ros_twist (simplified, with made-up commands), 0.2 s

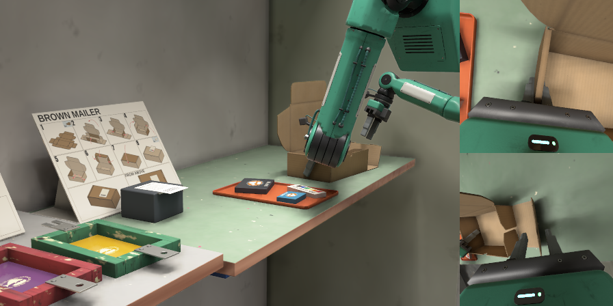R 582 -330 108, 17 40 -90, 20 -91 -36, 38. L 513 38 26, 45 9 -89, 20 -98 0, 9. Base. Camera -835 1398 418, 78 -60 -17, -61 -79 0

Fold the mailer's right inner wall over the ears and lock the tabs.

right_twist: {linear: {x: 0.002, y: 0.008, z: -0.032}, angular: {x: 0.00, y: 0.00, z: 0.00}}
right_gripper: {position: 0.038}
left_twist: {linear: {x: 0.000, y: 0.000, z: 0.000}, angular: {x: 0.00, y: 0.00, z: 0.00}}
left_gripper: {position: 0.007}
cmd_vel: {linear: {x: 0.000, y: 0.000}, angular: {z: 0.00}}
